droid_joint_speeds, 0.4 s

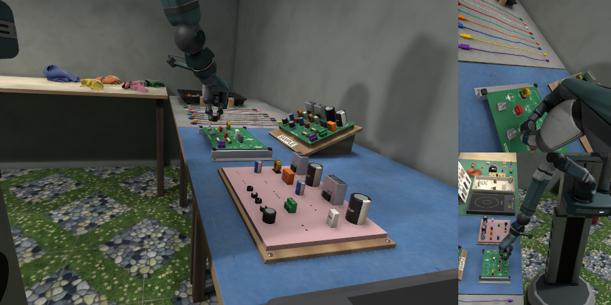R joints 56 49 106 -14 2, 395 -471 887, 2 0 -100, 54 -84 1, 5, tips 15 33 125, 15 64 125, 7 44 66. Torso joints 725. Base. Camera -373 -308 1044, 91 -26 -33, -25 -97 8

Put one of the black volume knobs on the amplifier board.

[-0.16, 0.11, -0.28, 0.17, 0.01, 1.00, 0.000, 0.000, 0.000, 0.000, 0.000, 0.000, 0.000, 0.000, 0.000, 0.000, 0.000, 0.000, 0.000]
